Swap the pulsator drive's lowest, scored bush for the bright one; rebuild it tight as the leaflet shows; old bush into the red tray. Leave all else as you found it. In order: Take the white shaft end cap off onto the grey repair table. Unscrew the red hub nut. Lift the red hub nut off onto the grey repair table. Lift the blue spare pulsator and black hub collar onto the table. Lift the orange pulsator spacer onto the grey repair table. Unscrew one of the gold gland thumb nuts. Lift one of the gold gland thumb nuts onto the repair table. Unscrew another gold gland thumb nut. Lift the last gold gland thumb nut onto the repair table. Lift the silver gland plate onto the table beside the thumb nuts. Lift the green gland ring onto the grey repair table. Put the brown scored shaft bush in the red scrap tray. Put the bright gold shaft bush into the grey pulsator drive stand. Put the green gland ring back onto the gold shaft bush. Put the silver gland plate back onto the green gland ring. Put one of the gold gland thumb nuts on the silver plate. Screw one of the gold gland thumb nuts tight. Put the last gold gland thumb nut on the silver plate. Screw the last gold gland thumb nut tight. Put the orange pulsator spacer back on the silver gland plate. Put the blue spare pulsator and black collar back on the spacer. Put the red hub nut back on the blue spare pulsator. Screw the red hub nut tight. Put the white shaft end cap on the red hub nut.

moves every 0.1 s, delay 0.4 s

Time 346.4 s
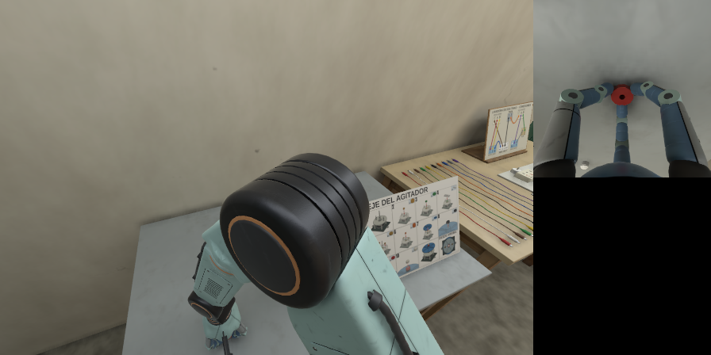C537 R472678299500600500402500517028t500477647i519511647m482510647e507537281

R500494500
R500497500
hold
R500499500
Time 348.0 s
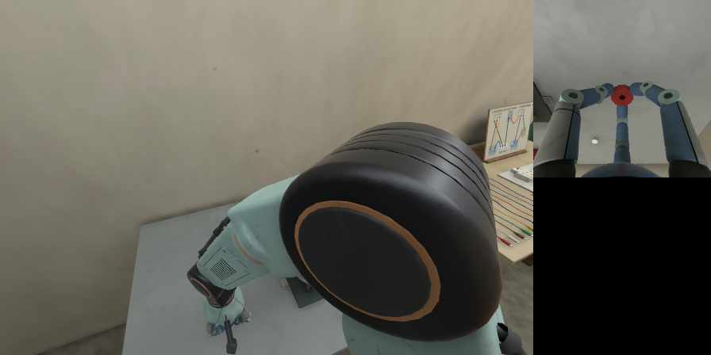C537 R477657302499600500402499517027t500478646i519510646m482511647e521525273

R537473524
R537473525
R536474525500501499500
R537474525i483490490m520490489
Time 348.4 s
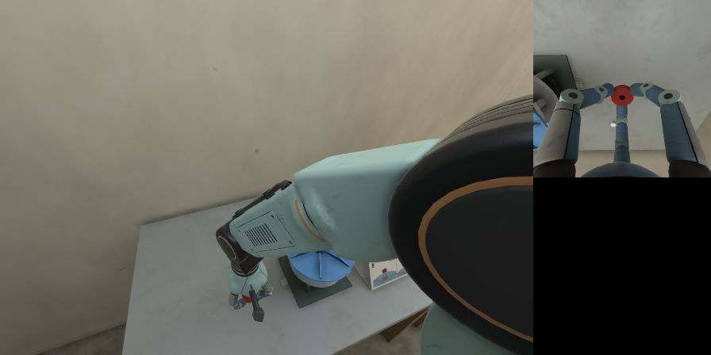C537 R491643311499600500402499518027t500478646i518511646m482510647e534518267

R537473525
R537473524
R537473524
R536474524500501498500
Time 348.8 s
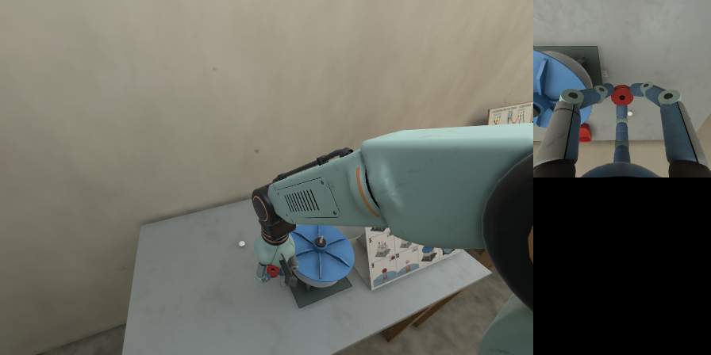C537 R506631322499600500402499519027t500478646i518511646m482510647e543515263

R535475524
R533477523i482492491m519488489
R530484520
R524495516
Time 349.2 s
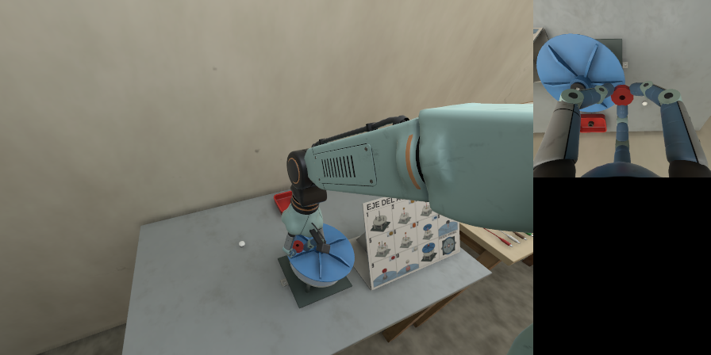C537 R522619332499600500402499519027t500478646i519510646m482511646e547514260

R515509510
R508519506
R503519503
R501513501
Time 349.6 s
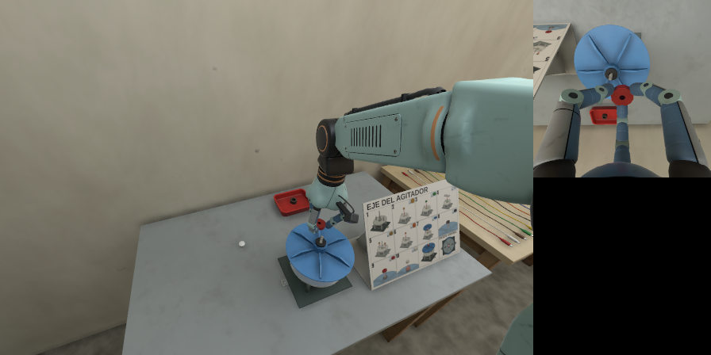C537 R536610342500600500402500520027t500478646i519510646m482511646e549515262

R500507499
hold
R500501500
hold
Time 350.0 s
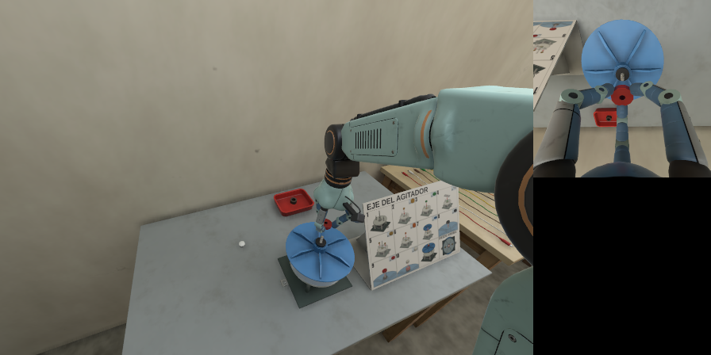C537 R541615345500600500402500520027t500478646i519510646m482511646e549516267

hold
hold
R499506500502501500500
R499513500503501500500
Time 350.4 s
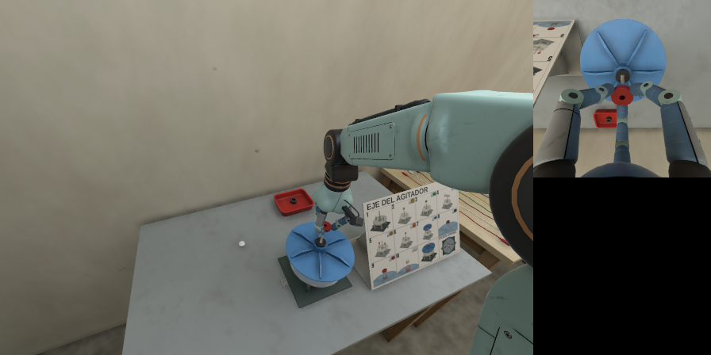C537 R541617345500600500402500520027t500478646i519510646m482511646e549517267

R499517500
R500517500
R500514500
R500510500
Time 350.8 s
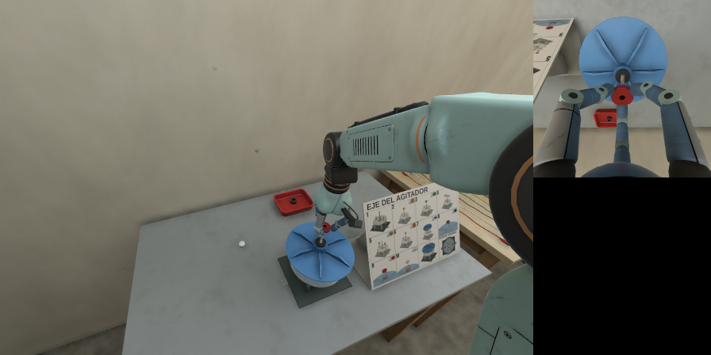C537 R541619345500600502402500520027t500478646i519510646m482511646e549517267

R500507500
R500506500i482493491m519488489
hold
hold
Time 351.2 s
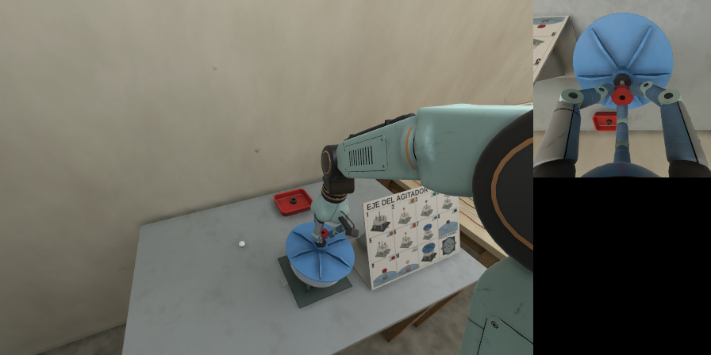C537 R541626345500600502402500521027t500478646i519510646m482511646e549517270

R500500500
hold
R500501500
R500504500t500513494i483492492m518489490
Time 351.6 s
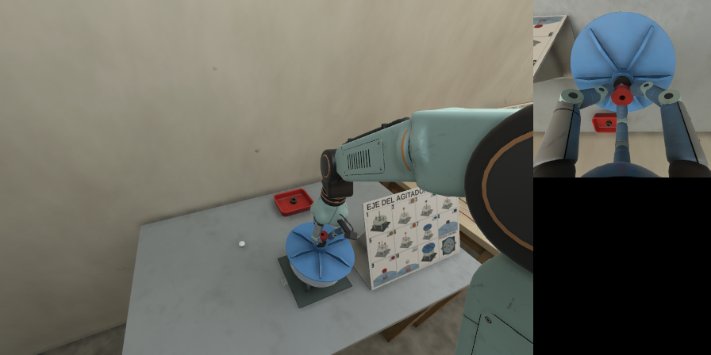C537 R541628345500600502402500521027t500478646i518511646m482510647e548518271

R500508500
R500510501i484493492m518490490
R500508501500503500500t500512495i484493493
R500505500499523501500
R500502500498544501500m517490491
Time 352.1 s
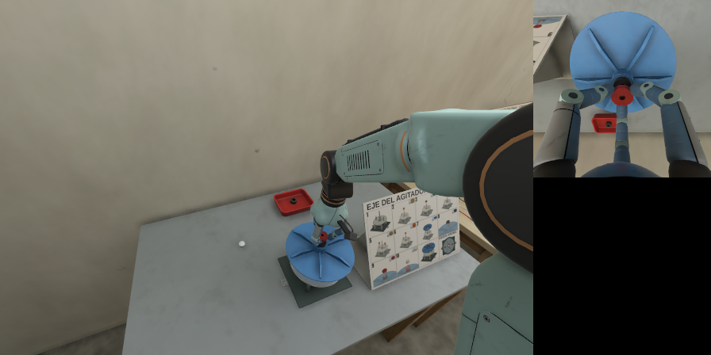C537 R541629345500600502402500521027t500478646i518511646m482510647e548518271

R499501501498553501500i484494493
R499501500500556501500
R499501500501557501500
R499501500500556501500
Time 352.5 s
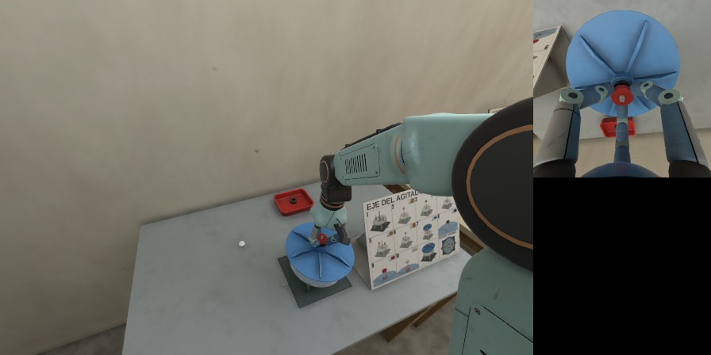C537 R541632345500600501410500543027t500478646i519510646m482511646e548519273

R499501500500556501500
R499501500500556501500
R499501500500556501500
R499501501500557501500
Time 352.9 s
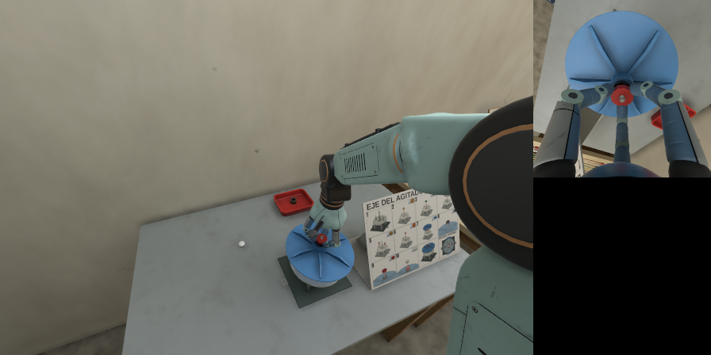C537 R541632345500600500470500595027t500478646i519510646m482511646e548519274

R499501501500557500500
R499501501500556500500
R499501501501556501500
R499501501501556501500
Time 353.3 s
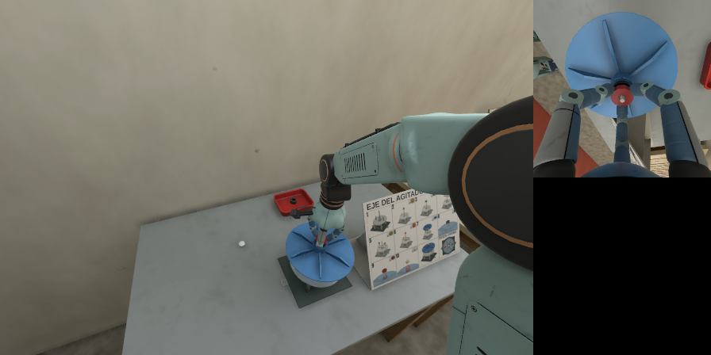C537 R541632345500600500550500586027t500478646i519510646m482511646e548519274

R499501501500556501500
R499501501500556501500
R499501501500557500500
R499501501501556500500
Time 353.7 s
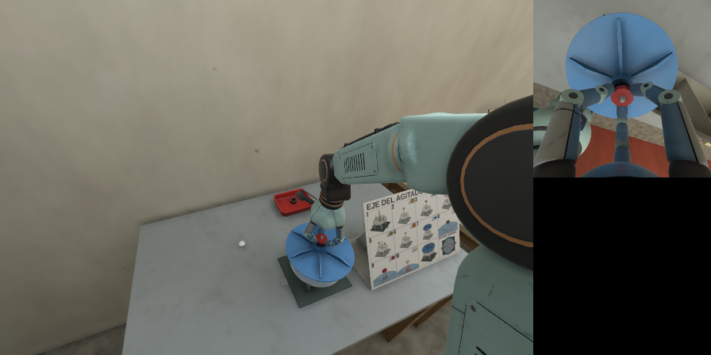C537 R541632345500600500598500520027t500479646i518511646m482511647e548519274

R499501501501556500500
R500501501500552501500
R500501501500533501500
R499501501500512500500
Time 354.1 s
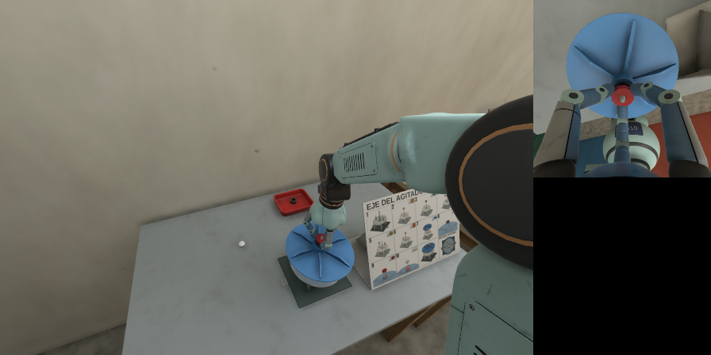C537 R540632346500600500580500441027t500479646i519511646m482511647e548520275

hold
hold
Rt500508497i488495495m512491494
Rt500503499i496498498m504497498
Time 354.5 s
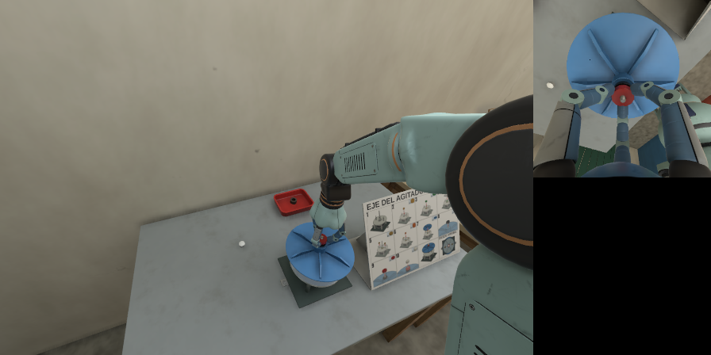C537 R541632346500600500533500406027t500479646i519511646m482512646e548520275

Rt500499500i501500500m499500500
Rt500497500i502501500m497501500
Rt500496500i503502500m497501500
Rm498501500
hold
Rm498501500
R500500500500496500500t500499500
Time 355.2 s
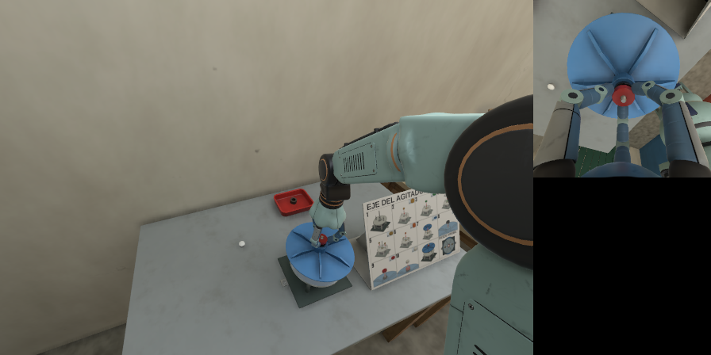C537 R540632346500600500533500405031t500478646i521512647m480513647e548520275

R500500499500475500500
R500500499500453500500m499500500
R500500500500443499500
R500500500500440499500t500499500
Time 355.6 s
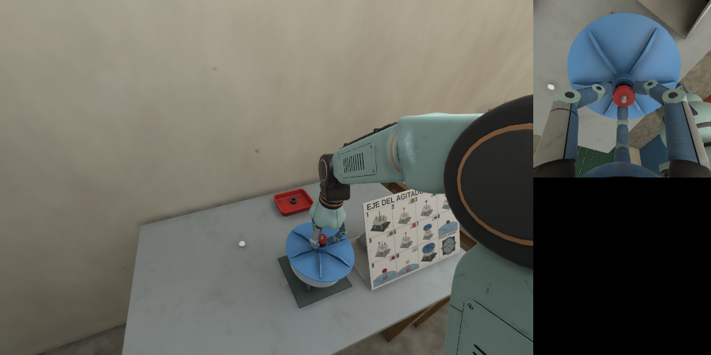C537 R540632346500600500533500406036t500474646i523514646m478514647e548520275

R500500500500440500500
R500500500500441500500
R500500500500440500500
R500500500500439499500
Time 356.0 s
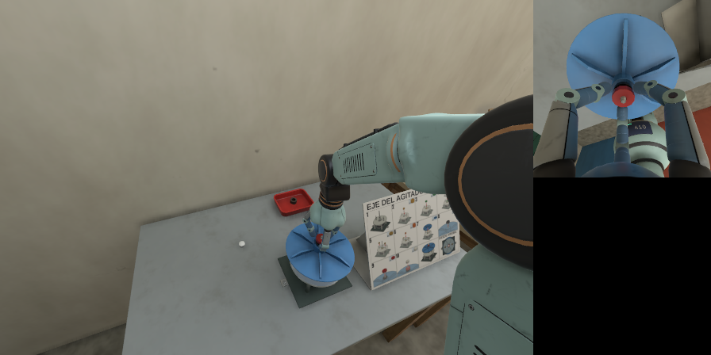C537 R540632346500600500586500449038t500474646i523514646m477514647e548520275

R500500500500441499500
R500500500499441499500
R500500500499441500500
R500500500499440500500
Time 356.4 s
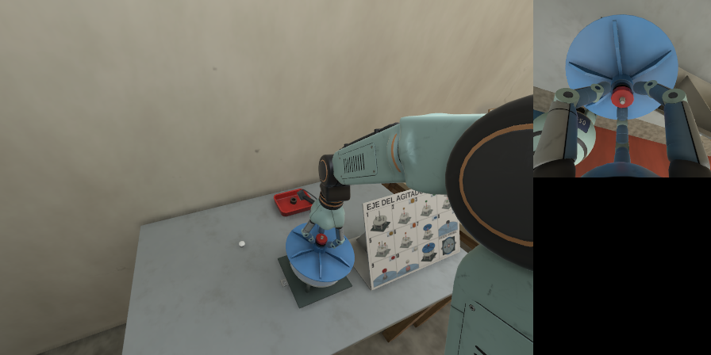C537 R540632346500600500594500535038t500473646i523514646m477514647e548519274

R500500500500440499500
R500500500500440499500
R500500500500440500500
R500500500499440500500
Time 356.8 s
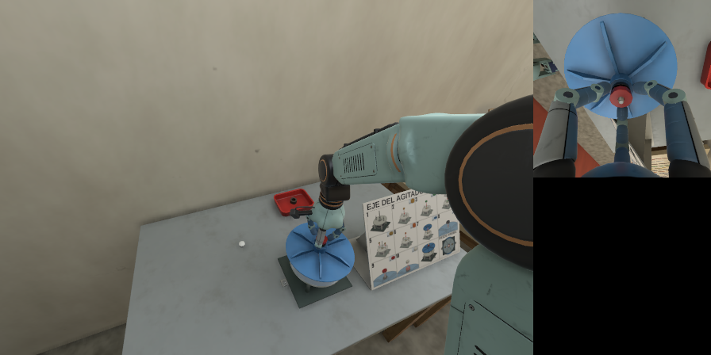C537 R540632346500600500531500595038t500473646i523514646m477514647e548520274

R500500500500440499500
R500500500500439499500
R500500500500440499500
R500500500500440499500
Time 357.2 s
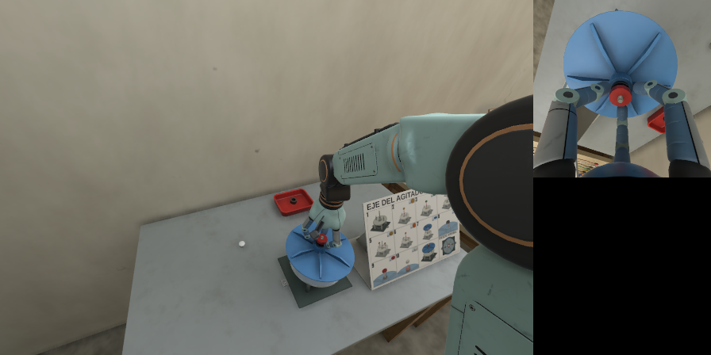C537 R540632346500600500446500584038t500473646i523514646m477514647e548519274

R500500500499441500500
R500500500499441500500
R500500500500441499500
R500500500500440499500
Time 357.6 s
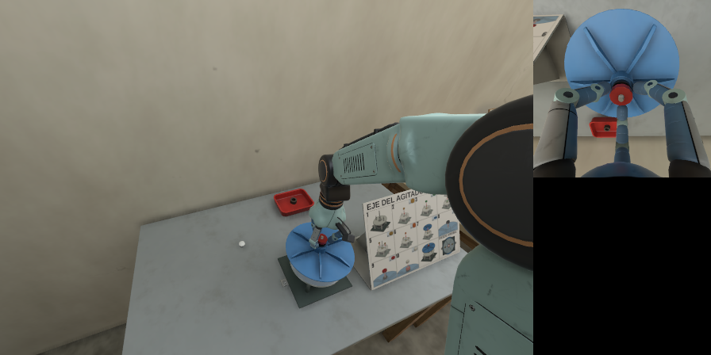C537 R540632346500600500400500509038t500473646i523514646m477514647e548519274

R500500500500439500500
R500500500500444500500
R500500500500465500500
R500500500500488500500
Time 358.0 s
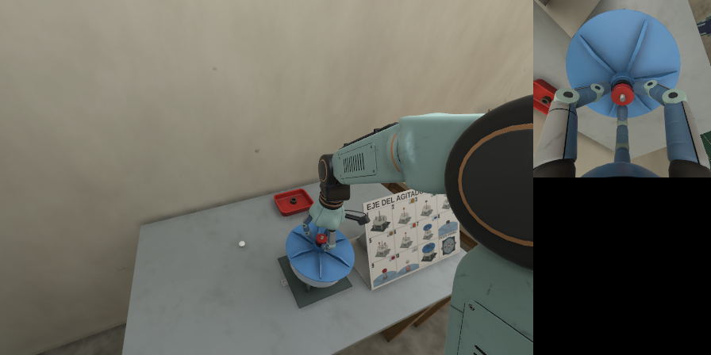C537 R540632345500600500431500428038t500473646i523514646m477514647e548520274

hold
hold
Rt500504500i496497500m505497500
hold
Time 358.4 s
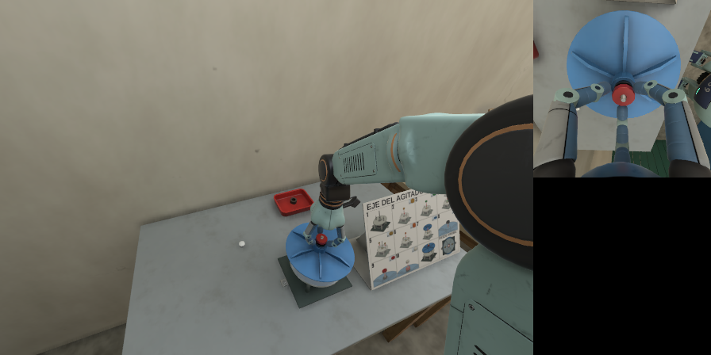C537 R540632346500600500488500401038t500473646i523514646m477514647e548520275

Rt500504500i496497500
Rt500504501i501500500m505497500
Rt500504501i501500500m501499500
Rt500505500
Rt500504498i492495497m507496497
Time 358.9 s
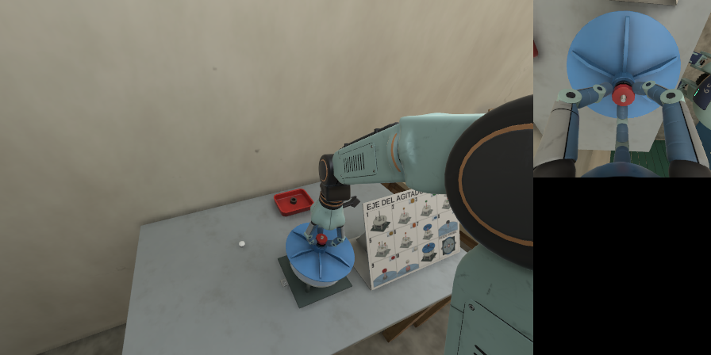C537 R540632346500600500488500401032t500476646i521512647m480512647e548520275

Rt500508495i485492493m514492493
R500500500500504500500t500510494i483490492m517491491
R501500500500525500500t500508496i487493494m513494494
R501499499500547500500
R501499499500557500500i486494494m513493494
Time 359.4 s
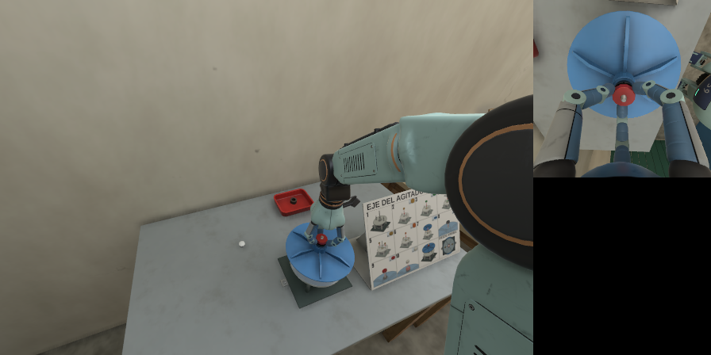C537 R540632346500600500488500401028t500480647i521512647m481511647e548520274

R501500499500560500500t500510496i484493493m514492493
R501499499500561500500t500512495i483492492m516492492
R500499499501561501500i482492492m517492492
R500500499501561501500
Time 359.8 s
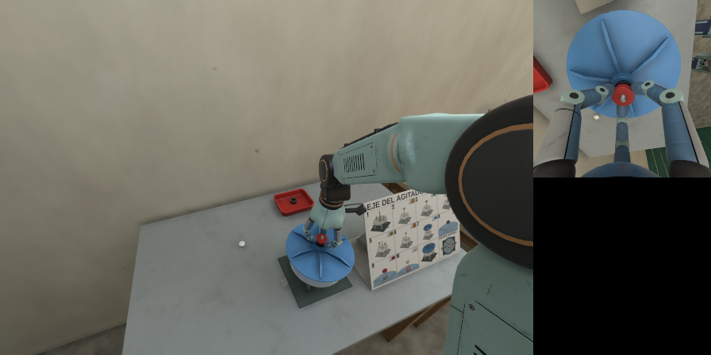C537 R541632345500600500445500417027t500479646i521511646m482510646e548520274

R500499499500559501500
R499499499499559501500
R499499499500560500500
R498499499500560500500
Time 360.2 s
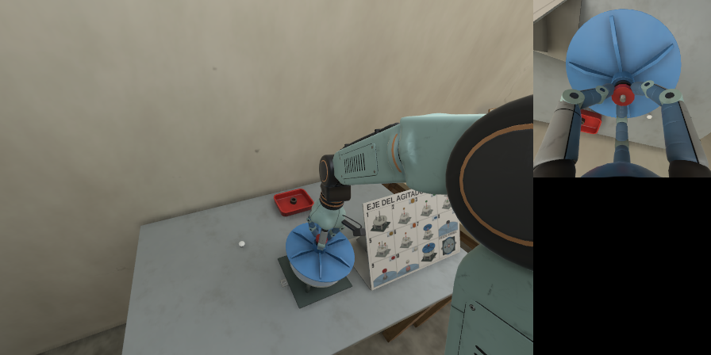C537 R541632346500600501400500492026t500479646i520511646m482509646e548519274

R498499500500559501500
R498500500500560501500
R498500500501561501500t500513494i484492492m518493491
R498499501501560500500
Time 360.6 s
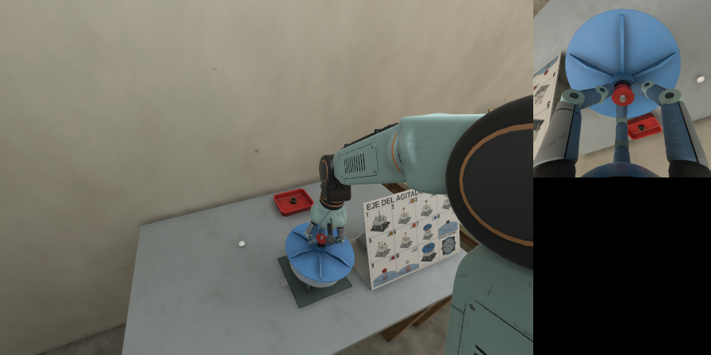C537 R541632345500600500432500573026t500479646i520511646m482509647e548520274

R498499501500560501500
R498500501501560501500
R498499502501559500500
R499499502501560501500
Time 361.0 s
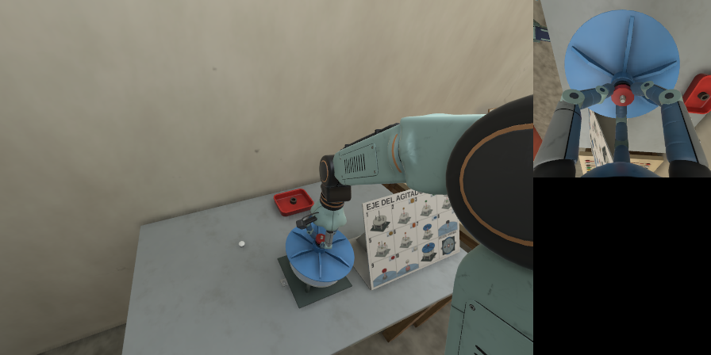C537 R541632345500600500514500599026t500479646i520511646m482509647e548519275

R499500502501560501500
R499499502501560501500m519494491
R499499502500560501500
R500499502500560500500
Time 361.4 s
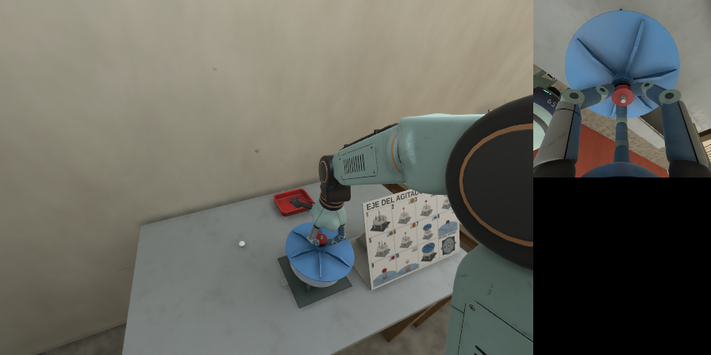C537 R541632345500600500586500551026t500480646i520511646m482509647e548519275

R501499502501560500500
R501499502501560500500
R501499502501556501500
R501499501500535500500
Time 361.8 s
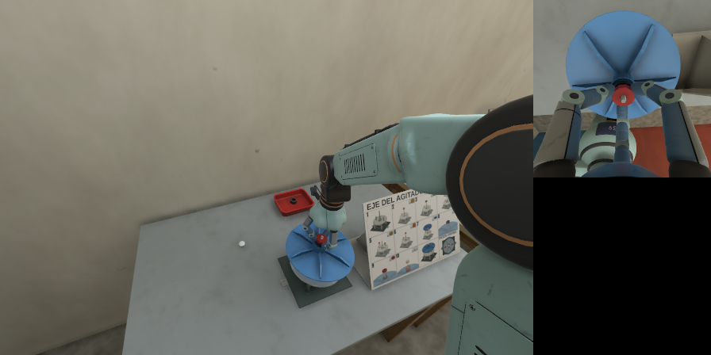C537 R541632345500600499593500463026t500480646i520511646m482510647e548519275

R501499501500513500500
hold
hold
Rt500508496i486494494m514494493
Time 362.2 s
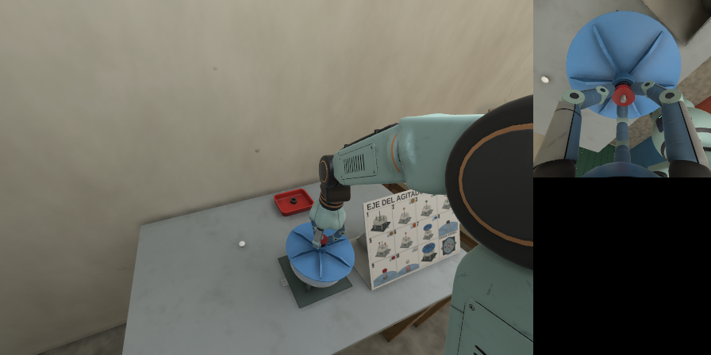C537 R540632345500600500536500407026t500480646i520511646m483511647e548519274

Rt500503499i495498498m505498498
Rt500499500i501500500m499501500
Rt500497500i503501500m497502500
Rt500496500i503502500m497502500
R501500500
Ri500501500
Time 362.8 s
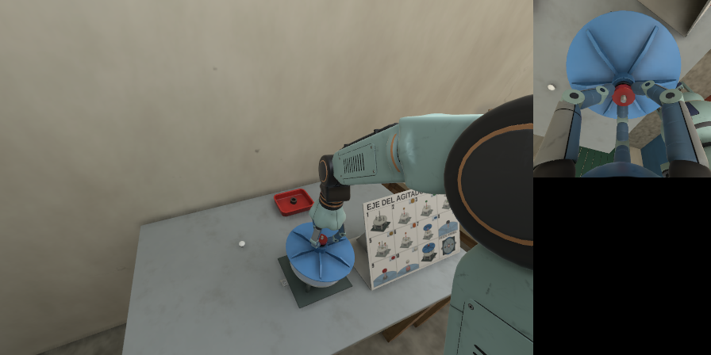C537 R540632345500600500531500405028t500480646i521512646m482511647e548520275

Ri499500500
R500500500500496500500m499501500
R500500500500475500500t500499500m498501500
R501500500500453499500t500498500
R501500500500443499500
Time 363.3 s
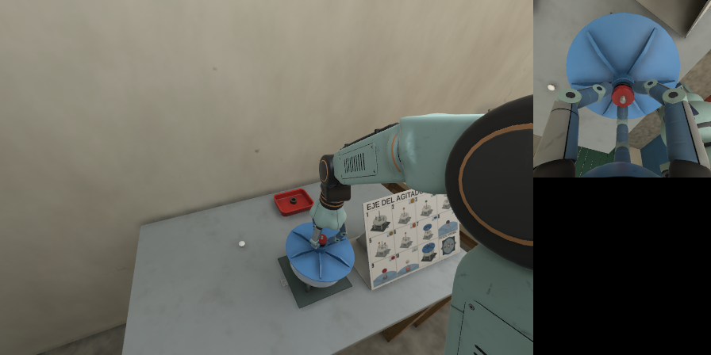C537 R541632345500600500532500405036t500475646i524513647m478513647e548520275

R500500500500440500500m500499499
R500500500500440500500
R500500500500440499500
R500500500500440499500
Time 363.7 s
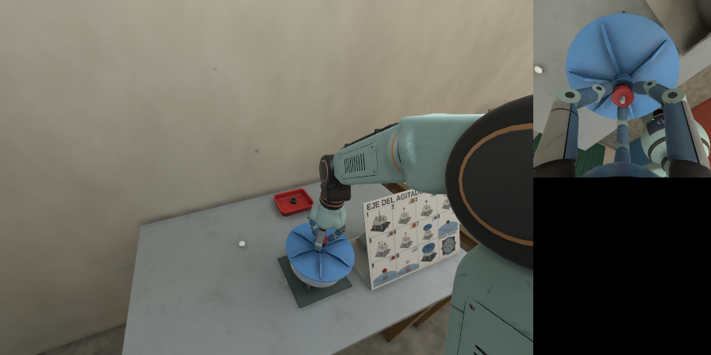C537 R541632346500600500563500422037t500474646i523513646m477514647e548520275

R500500500499440500500
R500500500499441500500
R500500500500440499500
R500500500500440499500
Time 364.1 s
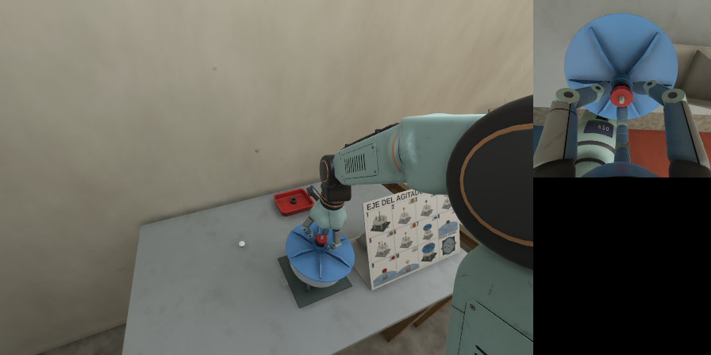C537 R541632346500600500600500501037t500473646i523513646m477513646e548519274

R500500500500440500500
R500500500499439500500
R500500500500441499500
R500500500500440499500
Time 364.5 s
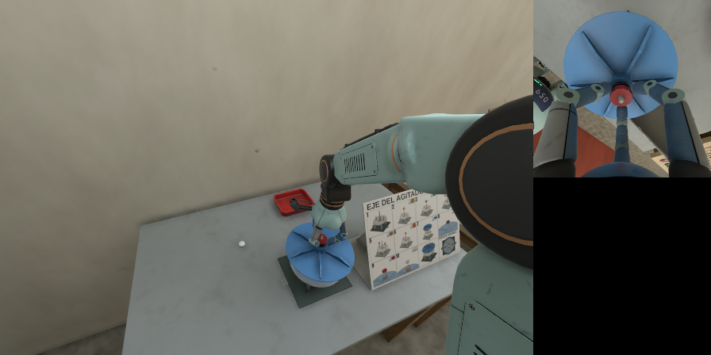C537 R541632345500600500561500579037t500473646i523513646m477513646e548519274

R500500500500439499500
R500500500499440499500
R500500500499441499500
R500500500500440500500
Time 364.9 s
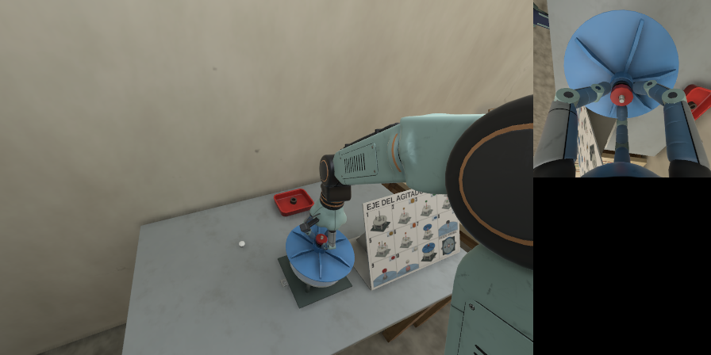C537 R541632345500600500477500597037t500473646i523513646m477513646e548519274

R500500500500440500500
R500500500500439499500
R500500500500440499500
R500500500500440499500
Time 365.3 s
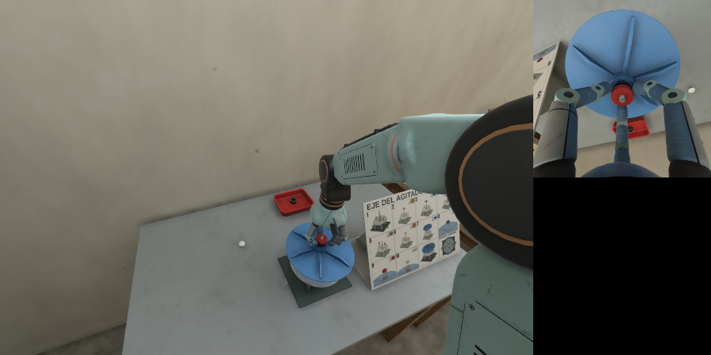C537 R541632345500600500409500542037t500473646i523513646m477513646e548520275

R500500500499441499500
R500500500499441500500
R500500500500445500500
R500500500500464500500
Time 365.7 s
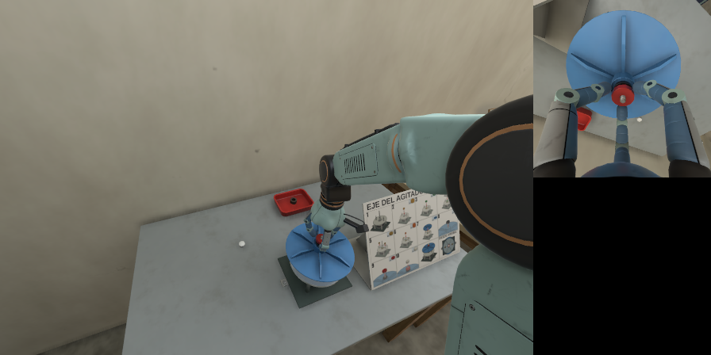C537 R541632346500600500411500454037t500473646i523513646m477513646e548519274

R500500500500487500500
R500500500
hold
Rt500504500i496498500m503498500
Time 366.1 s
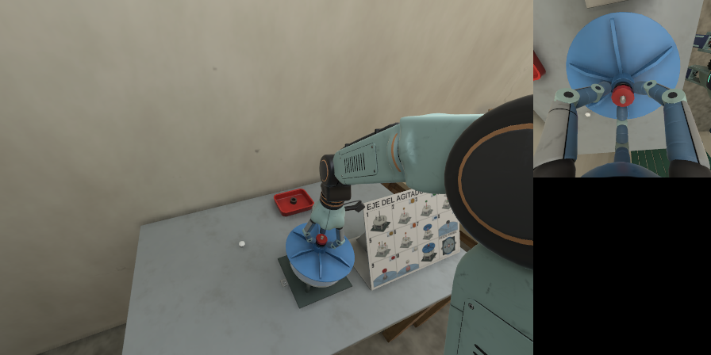C537 R541632345500600500477500403037t500473646i523513646m477513646e548520275

hold
Ri496498500m503498500
Rt500504501i500500499m504498501
Rm500501500
Rt500499500i499499500m501500500
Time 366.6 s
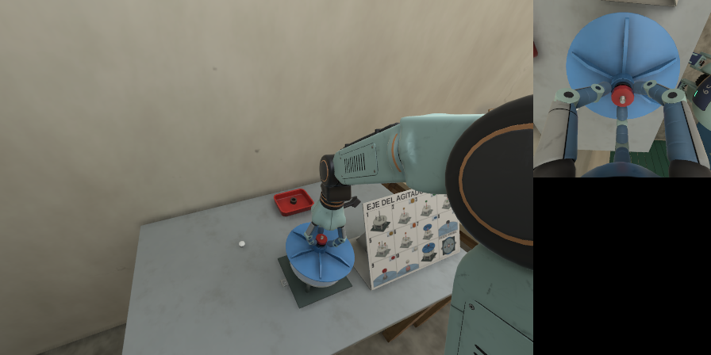C537 R541632345500600500489500401036t500474646i522513647m478513646e548520275

Rt500504497i492495497m507496496
Rt500509495i485492494m513492493
R500500500500504500500t500511495i485492493m515491493
R500500500500525500500t500508497i488494495m511494495
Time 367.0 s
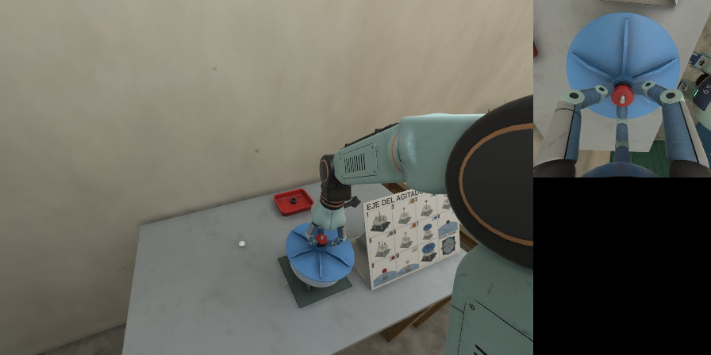C537 R541632345500600500489500401031t500478647i521512646m480512647e548520275

R499500500500547500500
R499500500501557500500t500508497i487494495m512493495
R499500500501560501500t500510496i485494494m513492494
R499500500500560501500t500511495i483493492m514491493
R499500500500560501500t500512495i482493492m515491493
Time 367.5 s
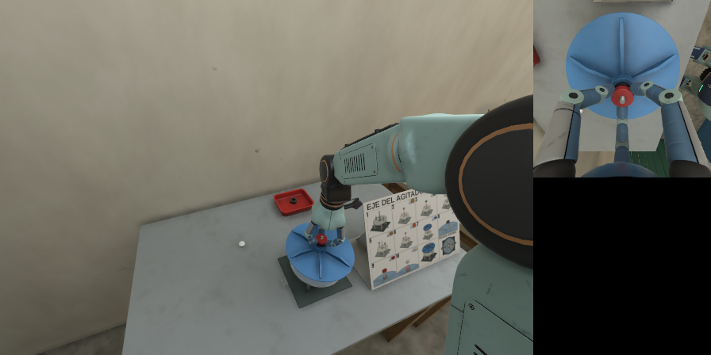C537 R541632345500600500473500404027t500479646i520510646m481511646e548520275

R499500501500560500500
R499499501500560500500
R499500501500560501500
R499500501501560501500
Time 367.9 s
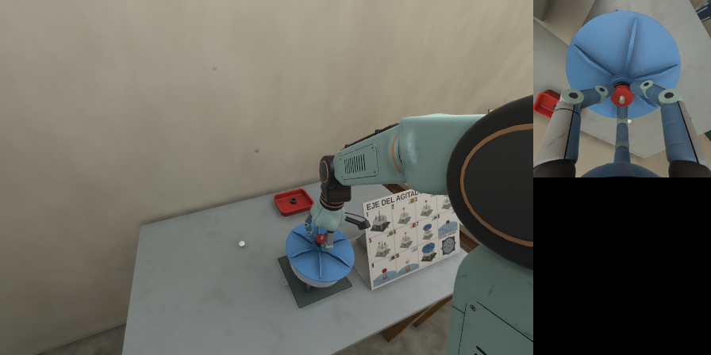C537 R541632345500600500409500459027t500479646i520510646m481511646e548519274

R500500501501561501500
R500500501500560501500
R500500501500559501500
R500500501500561500500
